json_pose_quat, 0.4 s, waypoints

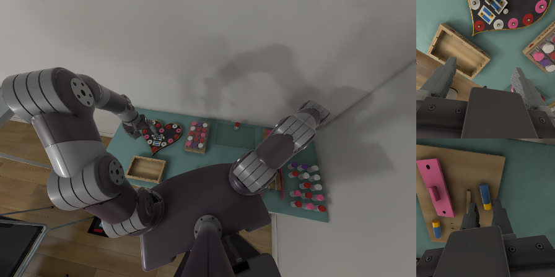R 258 -640 48, 0 1 -100, -18 -98 -1, 26. L 426 189 259, 0 0 -100, 0 -100 0, 94. Base. Head -17 63. Camera 2 -21 883, 43 -13 -89, -30 -95 0
{"right": {"position": [0.258, -0.640, 0.048], "rotation": [0.004, -0.996, 0.089, 0.002], "gripper": 0.026}, "left": {"position": [0.426, 0.189, 0.259], "rotation": [0.001, -1.000, 0.000, 0.001], "gripper": 0.094}, "base": [0.000, 0.000, 0.000], "head": [-0.302, 1.101]}

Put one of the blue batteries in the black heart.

{"right": {"position": [0.257, -0.641, 0.024], "rotation": [0.003, -0.996, 0.088, 0.001]}, "left": {"position": [0.427, 0.188, 0.259], "rotation": [0.000, -1.000, 0.000, 0.001]}, "head": [-0.301, 1.092]}
